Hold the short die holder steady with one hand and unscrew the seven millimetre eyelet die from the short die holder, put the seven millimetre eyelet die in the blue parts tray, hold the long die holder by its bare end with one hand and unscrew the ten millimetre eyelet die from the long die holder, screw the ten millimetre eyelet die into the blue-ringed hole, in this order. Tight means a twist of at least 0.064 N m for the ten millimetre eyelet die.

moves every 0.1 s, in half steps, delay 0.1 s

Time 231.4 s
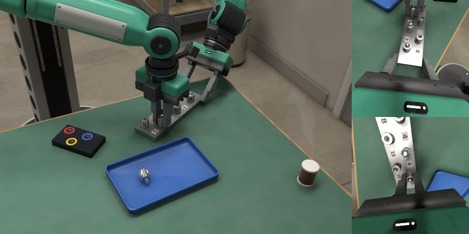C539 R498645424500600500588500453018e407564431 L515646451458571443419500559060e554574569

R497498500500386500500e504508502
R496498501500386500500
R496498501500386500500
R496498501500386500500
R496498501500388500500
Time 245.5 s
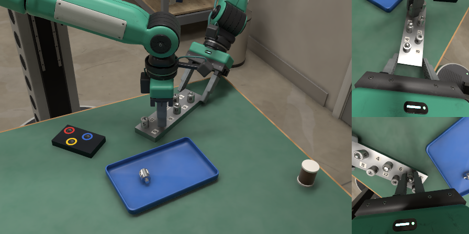C539 R498644424500600500523500403018e408562431 L515646451458570443420500559060e554573569

R497498500500388500500e502508503 L496498501
R497498500499386498500
R497498500500386500500
R497498500500386500500
R497498500499386498500
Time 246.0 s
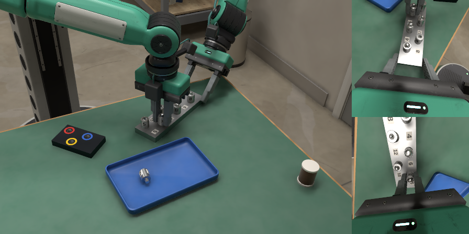C539 R498644424500600500596500471018e407564431 L515646451458570443419500559060e554573569

R497498500500386500500
R496498501500386500500
R496498501499386498500
R496498501500386500500
R496498501500390500500
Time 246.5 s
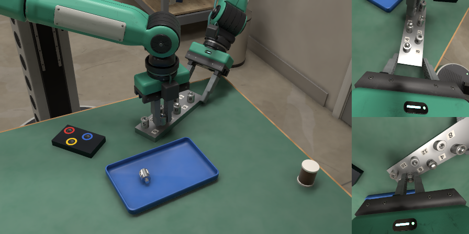C539 R498644424500600500573500569018e406567430 L515646451458570443420500559060e554573569

R497498500500398500500e504502505
R496498498500424500500
R496498498500462500500
hold
hold
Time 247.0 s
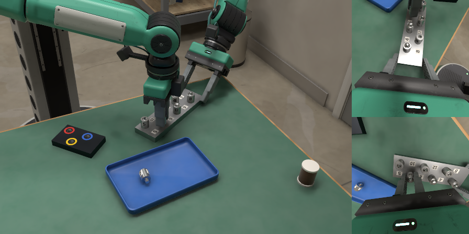C539 R498644424500600500526500597018e406566430 L515646451458571443419500559060e554573569

R494498499500502500510
R494498499500502500509
hold
R500498503
R500498503500508500500
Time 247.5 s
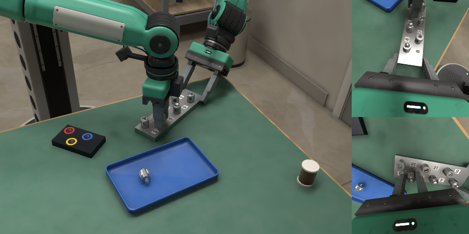C539 R498644423500600500527500596027e406566430 L515646451458571443419500559060e554573569

R498498501500546500500
R496498501499588498500
R496498501499608498500
R497498500500614500500
R498498501502614499500
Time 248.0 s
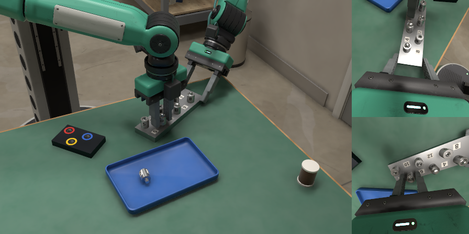C539 R498644423500600500579500562027e406566430 L515646451458571443420500559060e554573569

R498498501502614499500
R496498501500614500500
R496498501500614500500e509492505 Le499504496
R497498502500614500500
R497498500500612500500
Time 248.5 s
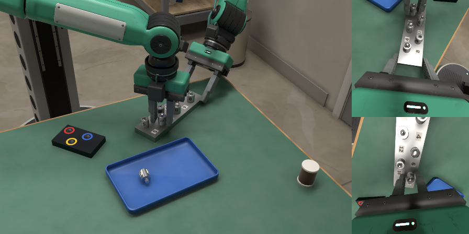C539 R498644424500600500588500453027e407564431 L515646451458571443420500559060e554573569

R497498500502612499500
R497498500499614498500
R497498500500614500500
R497498502500614500500
R498498501500614500500e509490508
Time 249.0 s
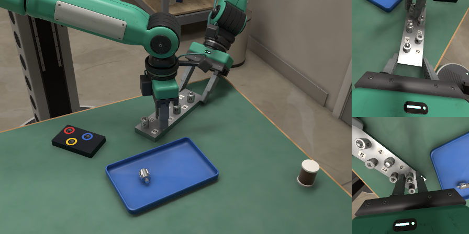C539 R498644423500600500503500400027e408562431 L515646451458571443420500559060e554573569

R498498501499614498500
R498496501499614498500
R496498501502612499500
R497498500502614499500
R497498500500614500500
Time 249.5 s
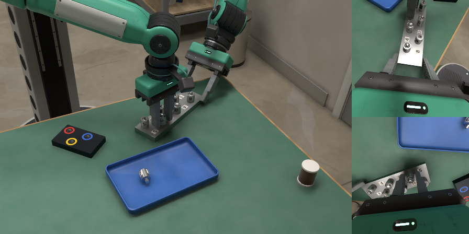C539 R498644424500600500421500438027e408559432 L515646451458571443420500559060e554573569

R497498502500614500500
R497498502500612500500e510488510
R496498501500614500500
R497496500500614500500
R497498500502614499500
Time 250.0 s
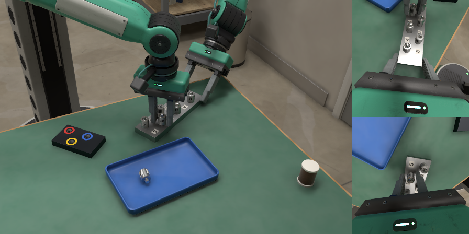C539 R498644424500600500407500537027e410555433 L515646451458571443420500559060e554573569

R497498500502606499500
R498498501500566500500
R497498502500526500500
hold
R497496500500500500473
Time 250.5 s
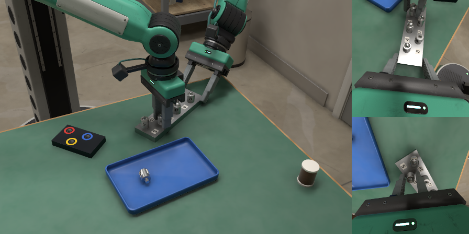C539 R498644424500600500446500584027e411553434 L515646451458571443420500559060e554573569

hold
R497498500
hold
R497498500500492500500
R497498500500452500500
R497498500500410500500
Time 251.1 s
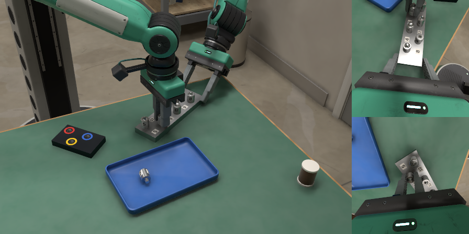C539 R498644424500600500444500583018e411553434 L515646451458571443419500559060e554572569

R497498500500392500500
R497498500500388500500
R497498500499386498500
R497498500499386498500e502514499
R497498500500386500500
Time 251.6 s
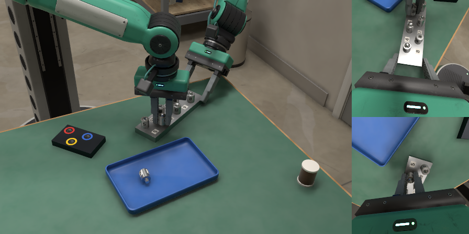C539 R498644424500600500400500504018e409557433 L515646451458571443419500559060e554572569

R497498500499386498500
R496498501499386498500
R496498501499386498500
R496498501499386498500
R496498498500386500500
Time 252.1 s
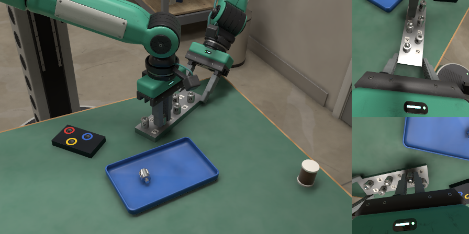C539 R498644424500600500447500415018e408560432 L515646451458571443420500559060e554572569

R496498498500388500500
R496498498499388498500e504506502
R496498498499386498500
R496498498499386498500
R496498498499386498500
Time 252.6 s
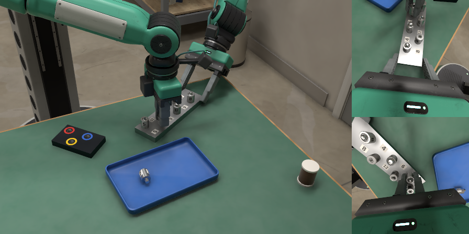C539 R498644424500600500546500411018e408562431 L515646451458571443419500559060e554573569

R496498498500386500500
R496498498500386500500
R496498498499388498500
R496498498499386498500
R496498498500386500500
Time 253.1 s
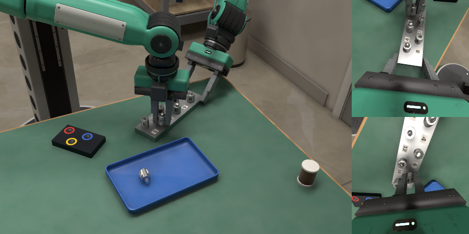C539 R498644424500600500600500506018e407565431 L515646451458571443419500559060e554573569

R496498498500388500500
R496498498499386498500e504502502
R496498498499386498500
R496498498500394500500
R497498500500434500500
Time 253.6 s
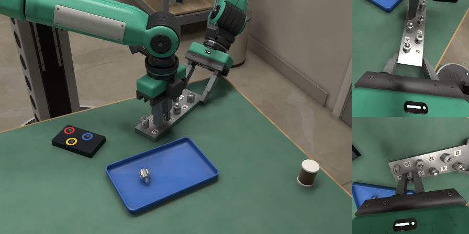C539 R498644424500600500545500589018e406566430 L515646451458571443419500559060e554572568

R497498500499474498500
hold
hold
R497498500500502500510
hold
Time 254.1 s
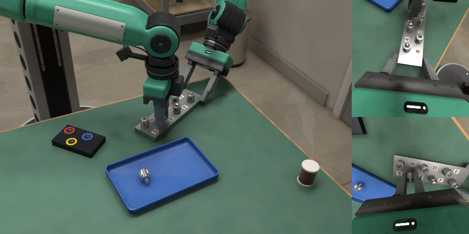C539 R498644424500600500526500597020e406567430 L515646451458571443420500559060e554572569

hold
hold
R498498501499508498500
R497498500500546500500
R496498501500588500500
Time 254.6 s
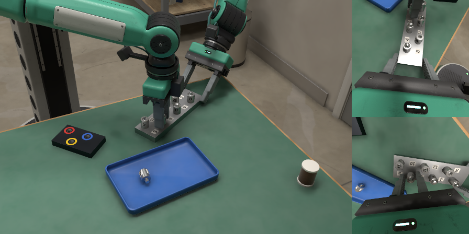C539 R498644423500600500539500592028e406567430 L515646451458570443420500559060e554572569

R497498502500610500500
R498498501500614500500
R497498500500614500500
R496498501500614500500
R496498501500614497500
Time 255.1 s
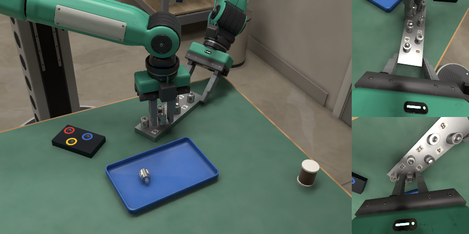C539 R498644424500600500597500524028e407566431 L515646451458570443420500559060e554572569

R497498500499614498500e507492502
R497496500500614500500
R498496501500612500500
R497498502502614499500
R497498502502614499500
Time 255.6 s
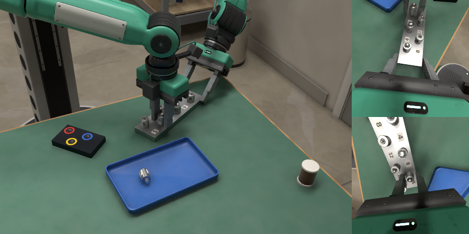C539 R498644424500600500569500428028e407564431 L515646451458571443420500559060e554572568

R497498500500614500500e508494507
R497498500500614500500
R498496501500612500500
R496496501500612500500
R496498501500614500500
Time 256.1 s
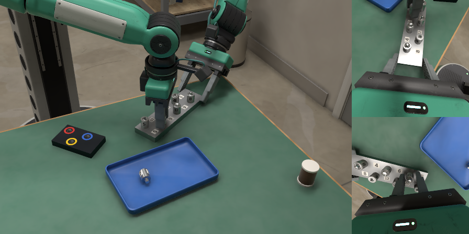C539 R498644423500600500473500404028e408561431 L515646451458570443420500559060e554572569

R498498501500614500500e512492509
R498498501500614500500
R498498501500614500500
R496498501500614500500
R496498501500614500500
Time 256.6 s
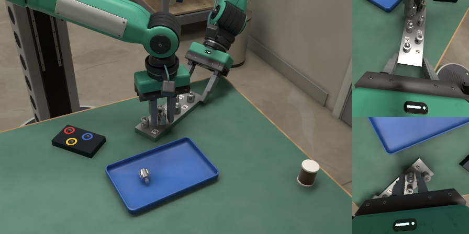C539 R498644424500600500403500476028e409558432 L515646451458571443420500559060e554572569

R496498501500614500500
R498496501500612500500e511486511
R498496501500614500500
R497496500500606500500
R497498500500568500500
